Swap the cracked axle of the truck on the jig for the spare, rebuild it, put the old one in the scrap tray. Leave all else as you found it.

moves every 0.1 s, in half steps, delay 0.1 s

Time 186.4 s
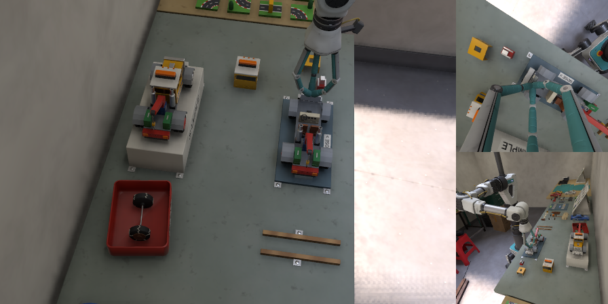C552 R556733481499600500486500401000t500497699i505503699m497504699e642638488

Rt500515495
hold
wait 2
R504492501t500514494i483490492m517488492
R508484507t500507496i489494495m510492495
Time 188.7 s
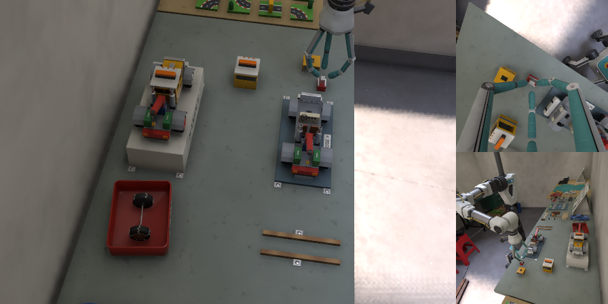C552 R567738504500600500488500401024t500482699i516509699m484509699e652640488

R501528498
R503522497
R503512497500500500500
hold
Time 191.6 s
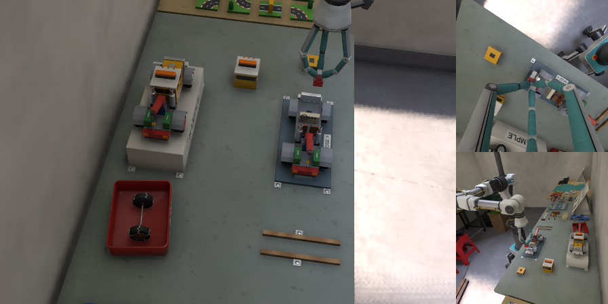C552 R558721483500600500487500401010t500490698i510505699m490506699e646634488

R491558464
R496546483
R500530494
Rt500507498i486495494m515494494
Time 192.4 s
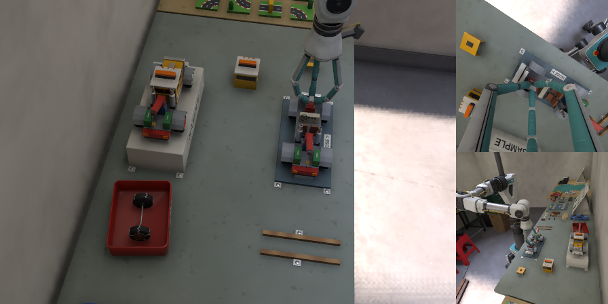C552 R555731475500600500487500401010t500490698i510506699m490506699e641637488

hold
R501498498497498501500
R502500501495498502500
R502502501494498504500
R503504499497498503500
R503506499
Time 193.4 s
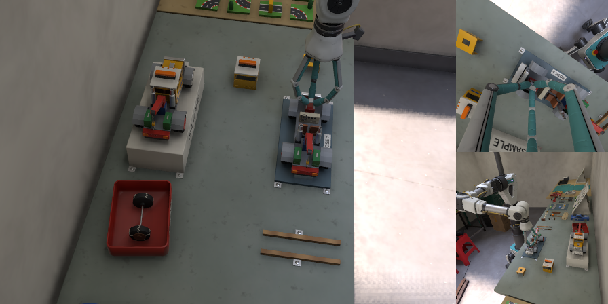C552 R555733475498600497488497401010t500490698i510506699m490506699e642638488

hold
hold
hold
R501504498t500509497i482493493m518493492
R501512498t500515495i475489489m526488488
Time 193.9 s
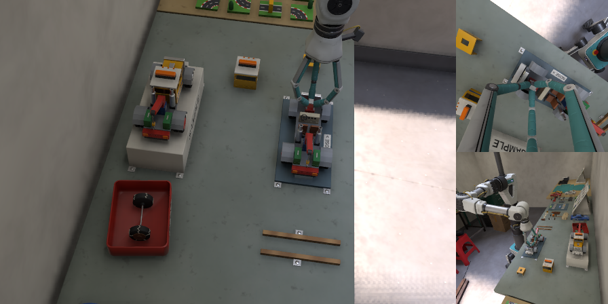C552 R555734475498600497488497401010t500490698i510506699m490506699e642638488

R501518498t500516494i474489488m527488487
R501524496
R501530496i473489488
R501534496t500517493i476486489m524487489
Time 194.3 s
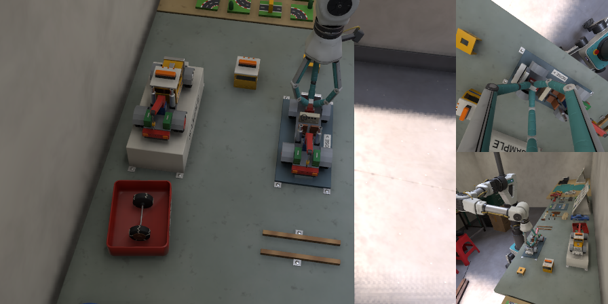C552 R555734475498600498488497401008t500491698i509505698m491505698e642638488

R501534496
hold
hold
hold
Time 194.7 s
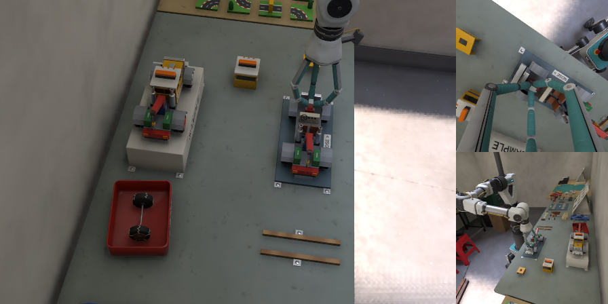C552 R555735475498600498488497401007t500491697i510503697m491503697e641639488

R501518496
R501508496
R501498496
R501490496
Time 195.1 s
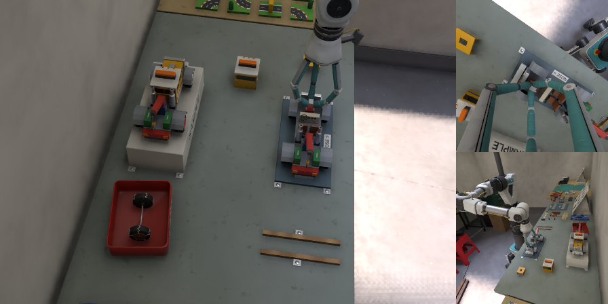C552 R555735475498600498488497401007t500491697i510503697m491503697e641639488

R502488494
hold
hold
hold
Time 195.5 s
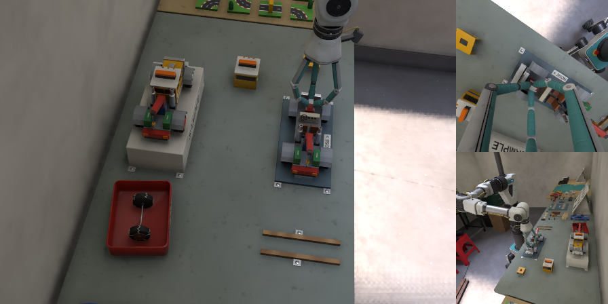C552 R555735475499600497488497401007t500491697i509504698m490503698e642639488

Rt500513496i482491493m518491493
Rt500504499i494497498m506497498
Rt500500499i501500500m500501500
Rt500499499i501501499m499501499
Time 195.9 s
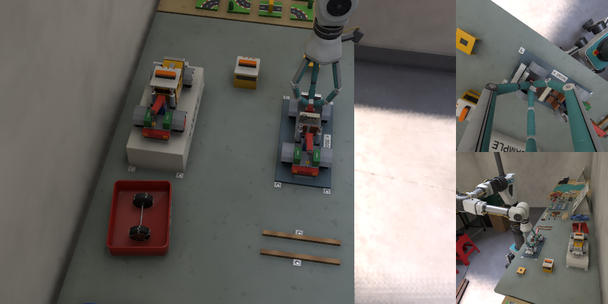C552 R555735475499600497488497401009t500489698i510504698m489503698e642639488

Rt500499499i501501499m499501499
Rt500499500i501501500m499501500
R501494498i501501500m499501500
R501484498
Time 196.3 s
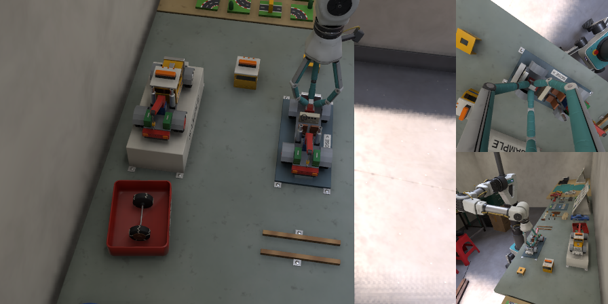C552 R555734475498600497488497401014t500487698i512505698m488504698e642638488

R501470503t500498500i502502500m498502500
R505460530509500499500t500490501i508506501m492506501
R511460563516500498500t500483501i513509501m487510501
R516470599524502495500t500480501i516511501m484511501e513482501
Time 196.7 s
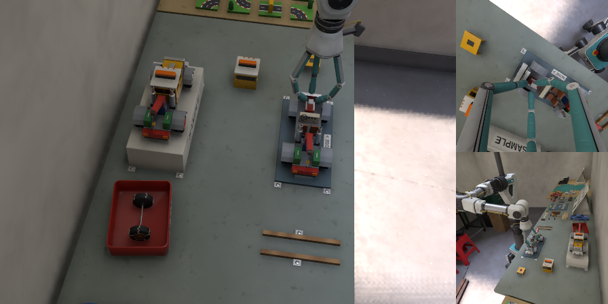C552 R556730477498600499488499401027t500480698i517509698m482508699e643638488

R520480622528502494500t500487501i512508501m488508501e506484500
R520490637533502494500
R520496642535502495500t500498500
R522504643535502495500t500499500
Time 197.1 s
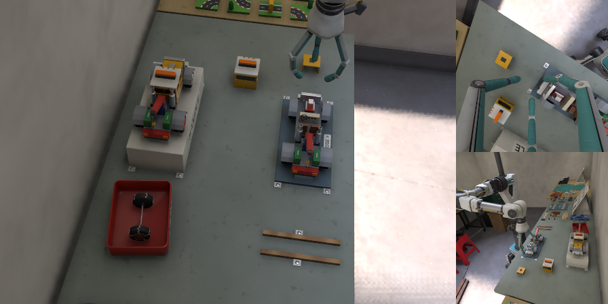C552 R558727497501599513488513402060t500464699i532518700m468518700e644635488

R523514636535504495500
R518532615532502496500
R513548590527502496500
R508550555520500497500
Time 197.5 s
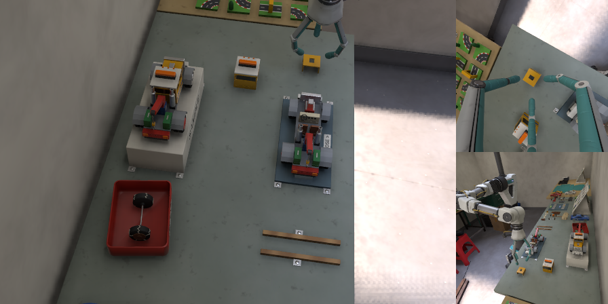C552 R561730518504595530487530406061t500463699i532518700m468518700e644635488

R506542528515500500500
R503526510
hold
hold
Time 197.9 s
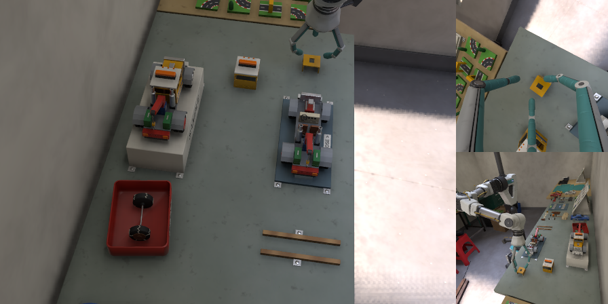C552 R562737524505593537487537408061t500463699i532518700m468518700e642638488

hold
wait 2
R503506497
R503514499e494504500
R503528499e486504498
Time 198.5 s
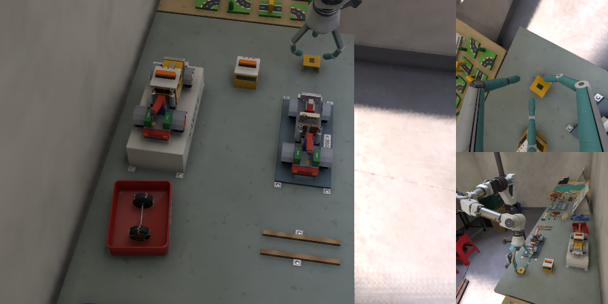C552 R562737524505593538487538408061t500463699i532518700m468518700e642638488

R501534498e486508498
R501534498
R501528496
hold
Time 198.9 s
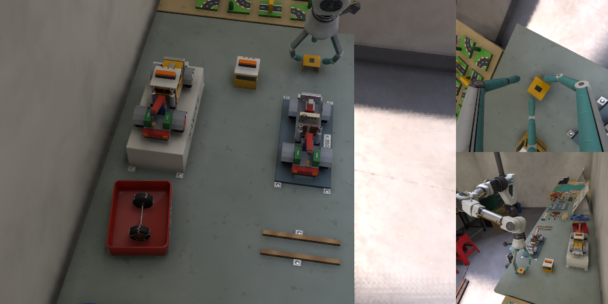C552 R562742525505593537487538408061t500463699i532518700m468518700e640639488

hold
hold
Rt500502500i497498500m503499500
Rt500505500i495497500m505498500
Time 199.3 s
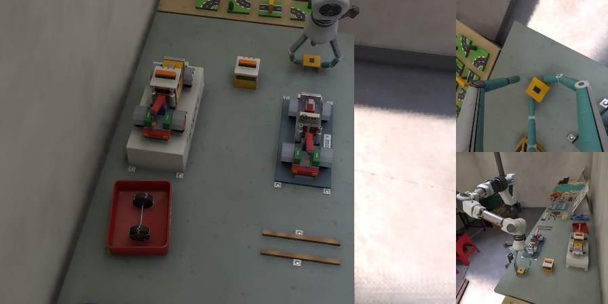C552 R562745525505593538487538408061t500463699i532518700m468518700e640639488

hold
Rt500505500i495497500m505497500
Rt500505500
Rt500503499i494497498m506497498
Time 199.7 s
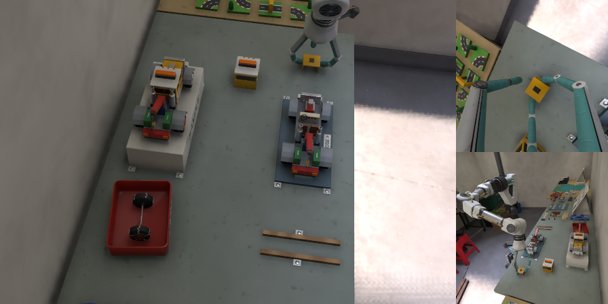C552 R562745525505593538487538408050t500469699i527515700m473516700e640639488

Rt500503499i493497498m507496498
Ri493497498
hold
R501490496
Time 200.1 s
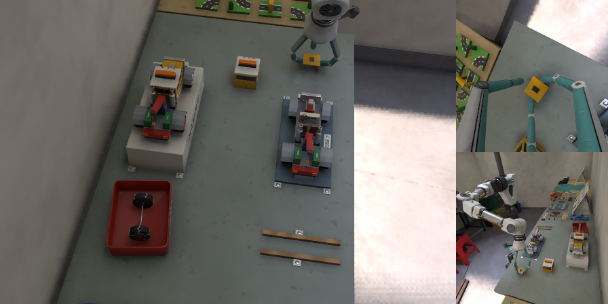C552 R562745525505593538487538408045t500473698i526513699m473513699e640639488

R501486496
R501482498
R501482498
hold
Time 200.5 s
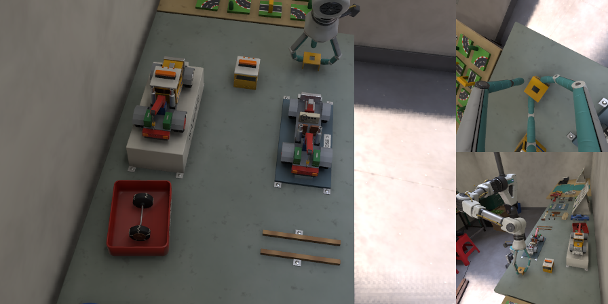C552 R562743525505593538487538408045t500473698i526513699m473513699e640639488

R501490496
hold
hold
hold
R501484496
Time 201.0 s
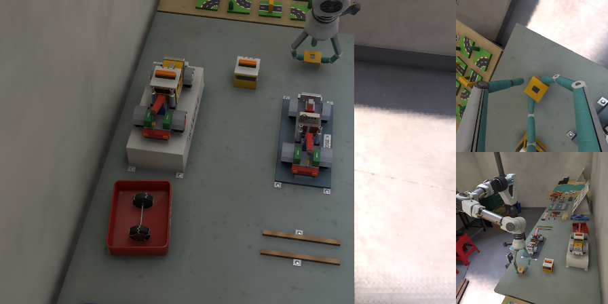C552 R562742525505593538487538408045t500473698i526513699m473513699e641639488

R501470496
R500440489
R498418478501500498500
R494408450
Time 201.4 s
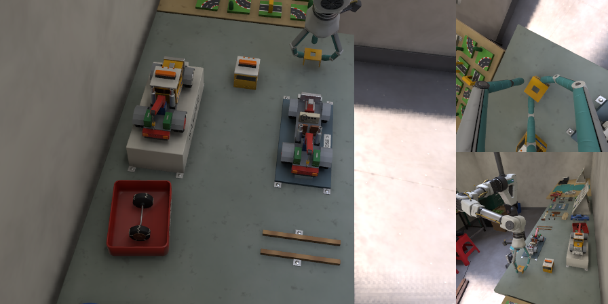C552 R562739524505593538487538408045t500473698i526513699m473513699e642638488

R490412423503500499500
R487432393
R486456376e478480495
R483476366501500498500e465482495
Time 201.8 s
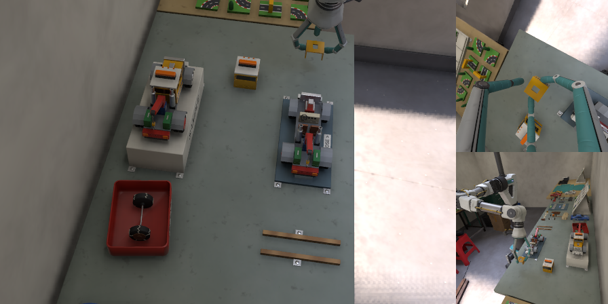C552 R561726515505592538487539409045t500473698i526513699m473513699e643634488

R483490361e455486493
R483496361e445492493
R483500366501500498500e442494489
R486504380
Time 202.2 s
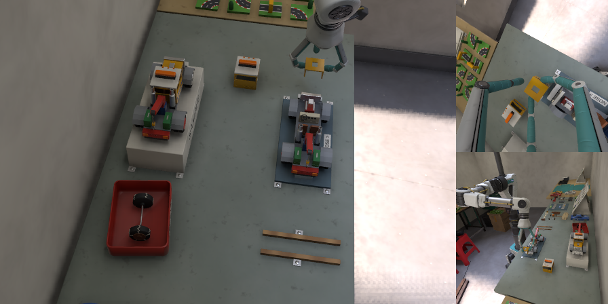C552 R558724495505592539487539409045t500473698i526513699m473513699e637631487

R488510400
R493516432
R497518460
R499514480
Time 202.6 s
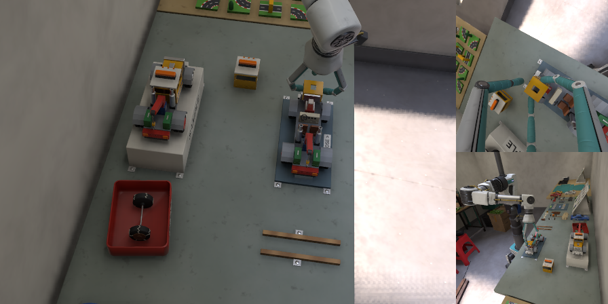C552 R556725479506592540488540409045t500473698i526513699m473513699e629631485

hold
hold
hold
hold
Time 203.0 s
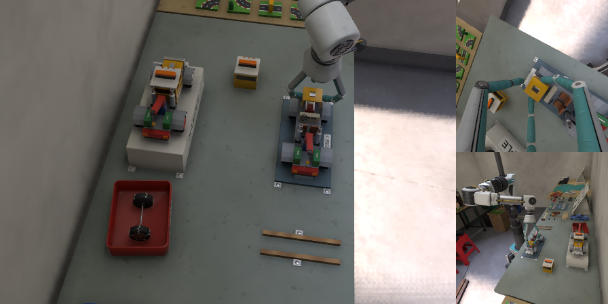C552 R556727477506592539488540409045t500473698i526513699m473513699e627632485

R503502497499500502500
R503506497500500504500
R503514497
R503518497
R503522499499500502500
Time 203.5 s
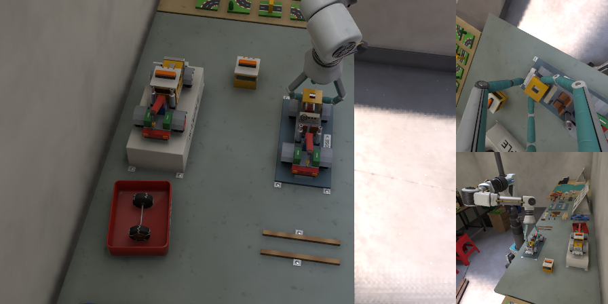C552 R556729477504592539487539409045t500473698i526513699m473513699e628632485

R501522498
R501518498
R501512498
R501508496
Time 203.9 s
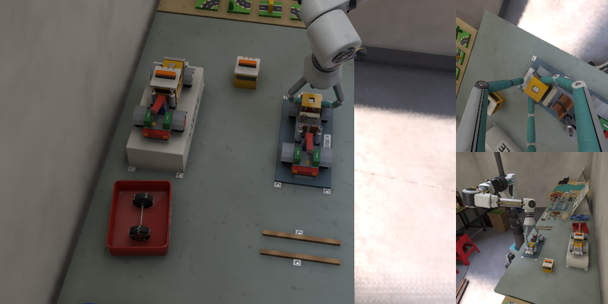C552 R556732477504592539487539409045t500473698i526513699m473513699e628634485

R501506496
R501504496
hold
R501500498
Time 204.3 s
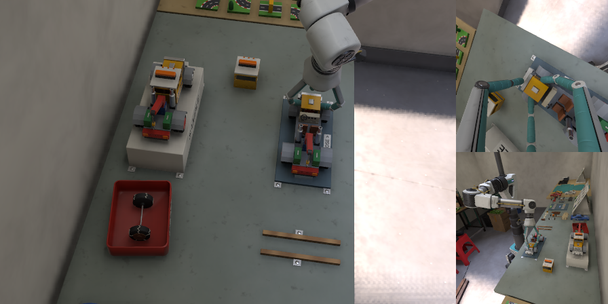C552 R556734477504592539487539409045t500473698i526513699m473513699e627634485

hold
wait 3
Rt500499500i495499499m506499499
Rt500495501i499502500m501502500
Rt500491501i504505500m496505500
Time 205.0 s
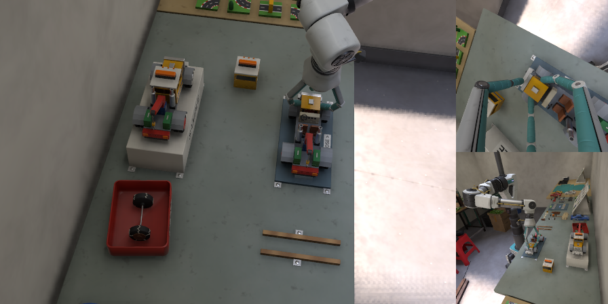C552 R556734477504592539487539409045t500473698i526513699m473513699e627635485

Rt500492501i506506500m495506500
Rt500495500i507506500m495505500
Ri506505501m495504500
Ri506504501m495504501
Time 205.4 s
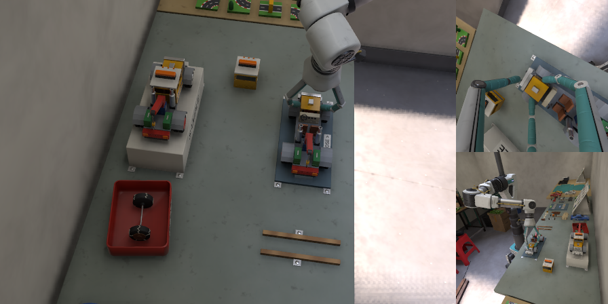C552 R556734477504592539487539409057t500463700i529517699m470517699e627635485

hold
R503494497i506504501
R503482497
R503476497494500500500i506504502m499500500
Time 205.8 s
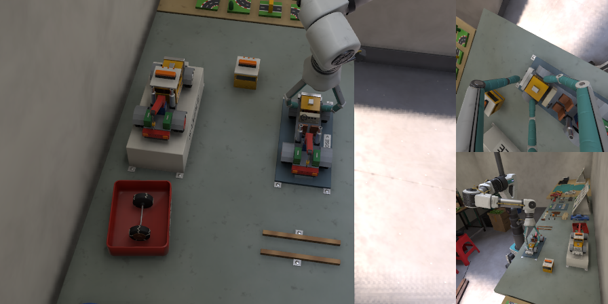C552 R556734477504592539487539409064t500463699i533519699m466521700e627635485

R501474498480500503500i501500501m502498500
R499480497466500504500i497498500
R499486497457500504500
R499490497455500505500i497498499e552508510
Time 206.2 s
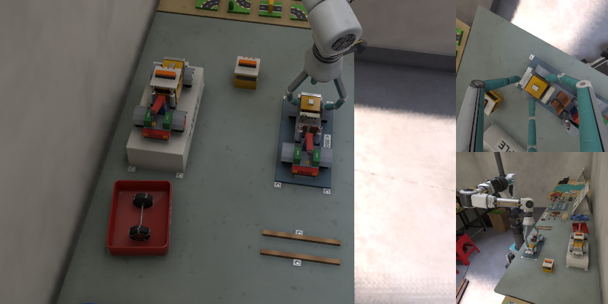C552 R556731476503596529487529405064t500463699i534520700m467519700e631634486

R499492497455500505500e549512507
R497492497461500506500
R499494497471500503500
R501500498481500503500
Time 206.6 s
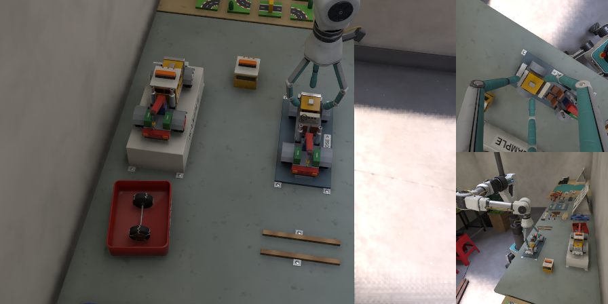C552 R555730474501600506486506401063t500463699i532519699m467519700e639636487

R499506497
R501508498
R501506496
hold
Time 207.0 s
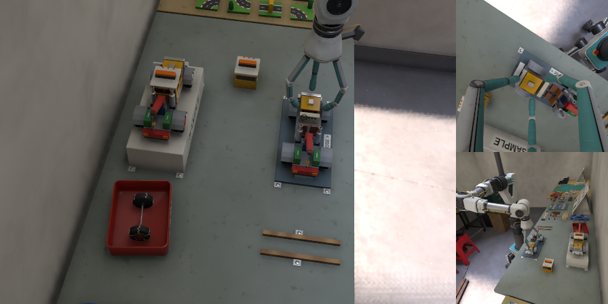C552 R555731474500600500486500401063t500463699i532519699m467519700e641637488

hold
Rt500505500i495497500m505497499
Rt500511500i491495500m510494499
Rt500512500i490494500m511494500
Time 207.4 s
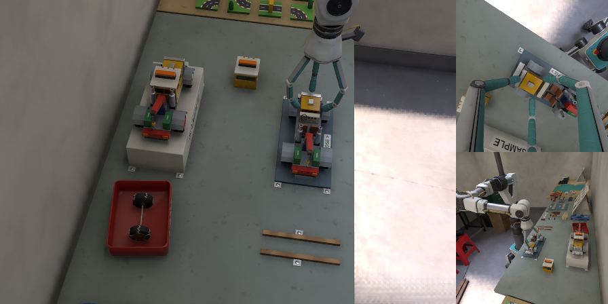C552 R555732474500600500486500401056t500466699i530517699m470517699e641637488

Rt500512500i490494500m510494500
Rt500502500i497499500m502499500
Rt500506499i492495498m508495498
Rt500503500i497498500m503498500
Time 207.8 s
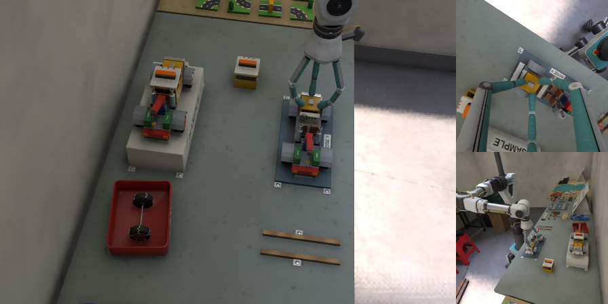C552 R555732474500600500486500401034t500477699i520512699m480512699e641637488

Rt500503499i496498499m504498499
Rt500508498i491495497m509495497
Rt500501500i499499500m501499500
R501500498t500504499i495497499m505497499
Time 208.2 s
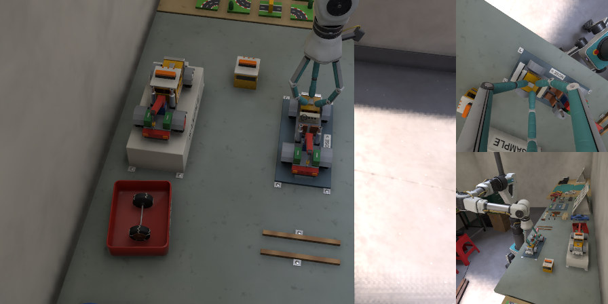C552 R555732474500600500486500401015t500485698i511507697m489507697e641637488

R501504498t500496502i505503503m494503503
R501510498
R501516496
R501520496i502501500m499501500
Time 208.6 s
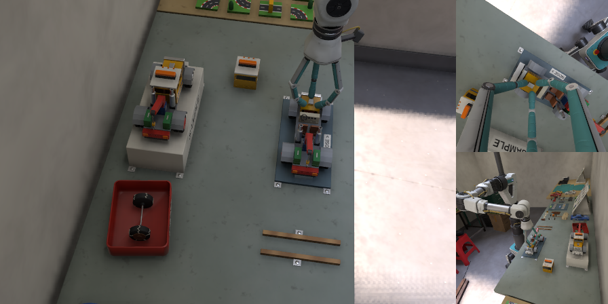C552 R555733474500600500486500401023t500482699i515509699m484509699e640638488

R501524496t500499500m499501500
R501530498
R501536498i502502501
R503530499t500494501i507505502m493505501
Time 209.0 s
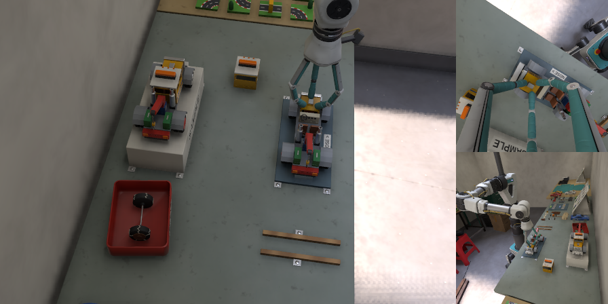C552 R555733474499600501486501401023t500481699i515508698m485508698e640638487

R503518499t500493501i508506502
R503504499t500492502i509507503m491506502
R503488499t500491502i510508503m490507503
R503482499t500490503i511508504m490507503
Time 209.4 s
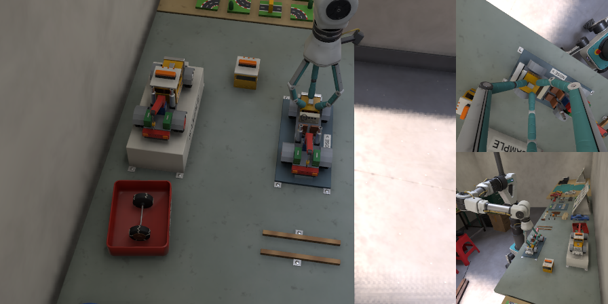C552 R555733474500600501486501401027t500480698i517509698m482510698e640638487

R503484497t500493502i509507503
R503486497t500494502i502502501m499500501
Rt500499500i496497499m504497499
Rt500504499i495496498m505497499
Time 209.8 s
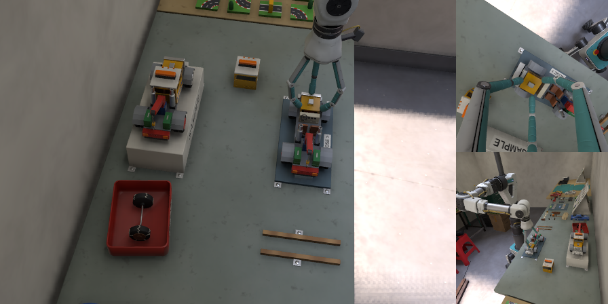C552 R555732474500600500486500401047t500471701i526516701m475515701e641638488

Rt500505499i496496499m504498499
hold
R501490498t500494500i505503500m495503500
R501478498t500488500i510506500m489506500
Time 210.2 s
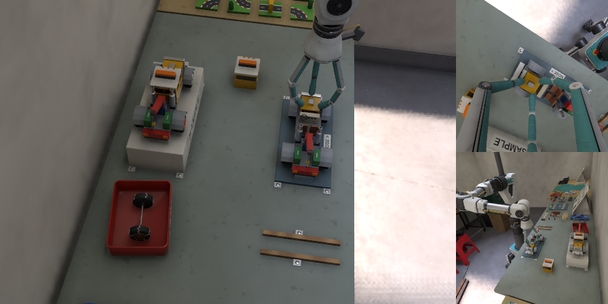C552 R555731474500600500486500401037t500475700i521512700m479512700e641638488

R486464507505500498500t500484500i514508500m485508500
R463456528514500497500t500484500i515509500m485508500
R436458552521502496500m490506500
R413470571526502495500
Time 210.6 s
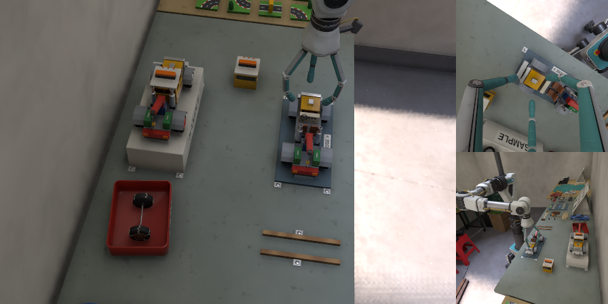C552 R552727477500600504486504401076t500455700i538522700m462522700e639636487

R401482581529502497500
R396490587532502496500
R393496588532500496500e382494461
R393502588532500496500e379496453
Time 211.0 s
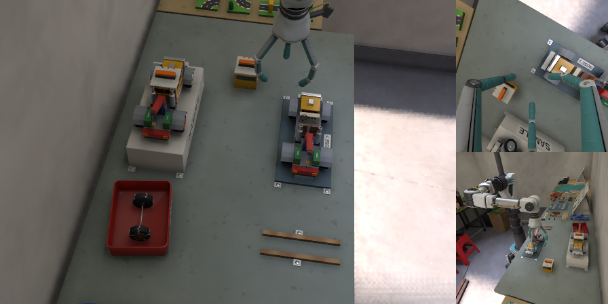C552 R537724490503598518485518403083t500453700i541524700m459524700e625634484

R402512581529500497500e390504451
R418522570527500498500e405516453
R440530551522500498500e423526460
R464532531517500500500
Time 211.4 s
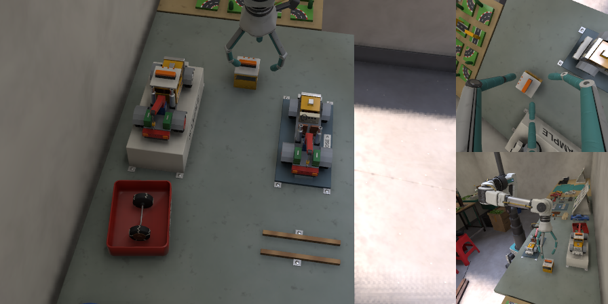C552 R523726504506595532486532406083t500453700i541524700m459524700e607634477

R481526514513500501500
hold
R500506500
hold
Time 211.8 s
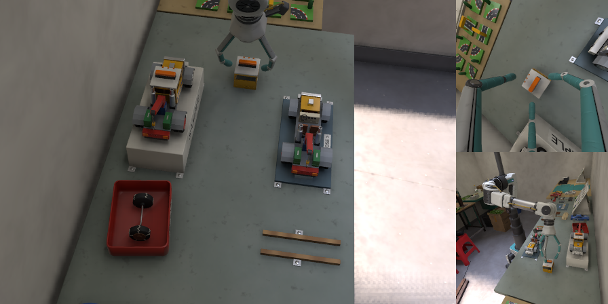C552 R519730507506592537486538409083t500453700i541524700m459524700e601637474

hold
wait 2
R501506498
R503518497
R503540497
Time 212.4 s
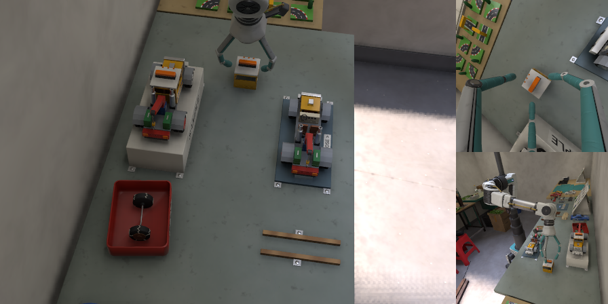C552 R519731507506592538486538409083t500453700i541524700m459524700e601637474

R501556496
R501564496
R501562498
R503548499
